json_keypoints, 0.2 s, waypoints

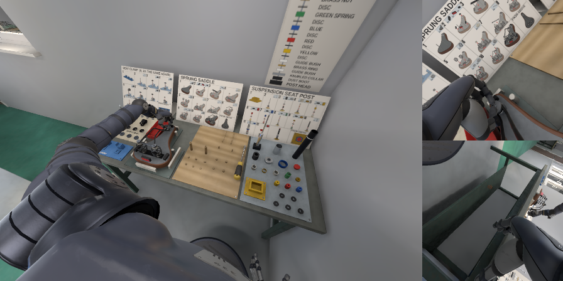R 229 -164 702, 95 -2 -30, -5 98 -22, 96, tips 15 -12 123, 21 106 124, 4 106 125, -13 107 122, -28 104 102. L 519 593 864, 0 0 -100, -100 7 0, 1, tips 18 -35 106, 19 -55 108, 6 -45 63, -10 -43 56, -22 -42 51. Head 32 49. Camera 117 41 1449, 56 35 -75, 52 -85 0
{"right": {"points": [114.7, -161.3, 738.1, 231.9, -220.3, 714.9, 226.5, -107.2, 689.8], "thumb": [15.0, -12.1, 123.1], "index": [21.1, 105.7, 124.2], "middle": [4.0, 106.3, 125.3], "ring": [-12.5, 106.7, 121.6], "little": [-28.1, 104.4, 102.2]}, "left": {"points": [518.9, 592.8, 984.4, 509.1, 594.0, 864.4, 529.6, 592.7, 864.5], "thumb": [17.7, -34.7, 106.2], "index": [19.4, -55.2, 108.1], "middle": [6.4, -45.3, 63.0], "ring": [-10.1, -42.9, 55.7], "little": [-21.8, -41.7, 50.9]}, "head": [0.551, 0.849]}

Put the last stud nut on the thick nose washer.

{"right": {"points": [114.6, -161.2, 738.1, 231.8, -220.1, 715.0, 226.4, -107.0, 689.8], "thumb": [14.9, -12.0, 123.1], "ring": [-12.6, 106.7, 121.6]}, "left": {"points": [519.0, 593.2, 983.3, 510.4, 597.4, 863.2, 528.7, 589.5, 863.3], "thumb": [18.7, -38.7, 105.2], "index": [19.8, -50.5, 105.9], "middle": [6.4, -44.9, 63.0], "ring": [-10.5, -42.3, 56.1], "little": [-21.4, -41.7, 51.1]}}
